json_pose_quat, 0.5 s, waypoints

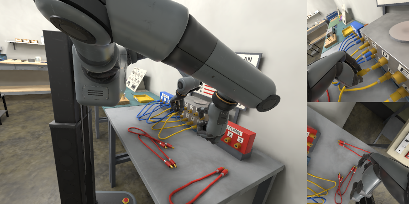R 433 -243 1057, -27 83 -49, 15 -47 -87, 30, tips 17 15 108, 27 78 109, 6 44 75, -13 40 67. L 460 173 945, 20 -2 -98, 41 -91 10, 8, tips 15 -32 124, 24 -58 125, 6 -55 125, -14 -43 56. Base. Camera 226 -708 1279, 7 95 -30, 100 -5 8
{"right": {"position": [0.433, -0.243, 1.057], "rotation": [0.496, -0.854, -0.134, 0.080], "gripper": 0.030, "thumb": [0.017, 0.015, 0.108], "index": [0.027, 0.078, 0.109], "middle": [0.006, 0.044, 0.075], "ring": [-0.013, 0.040, 0.067]}, "left": {"position": [0.460, 0.173, 0.945], "rotation": [0.032, 0.972, 0.213, 0.097], "gripper": 0.008, "thumb": [0.015, -0.032, 0.124], "index": [0.024, -0.058, 0.125], "middle": [0.006, -0.055, 0.125], "ring": [-0.014, -0.043, 0.056]}, "base": [0.000, 0.000, 0.000]}

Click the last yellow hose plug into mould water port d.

{"right": {"rotation": [0.496, -0.854, -0.135, 0.080], "thumb": [0.017, 0.014, 0.108], "index": [0.027, 0.078, 0.108]}, "left": {"position": [0.488, 0.185, 0.944], "rotation": [0.036, 0.971, 0.217, 0.097], "gripper": 0.000, "thumb": [0.021, -0.069, 0.108], "index": [0.023, -0.039, 0.117], "middle": [0.006, -0.037, 0.116], "ring": [-0.013, -0.043, 0.057]}}
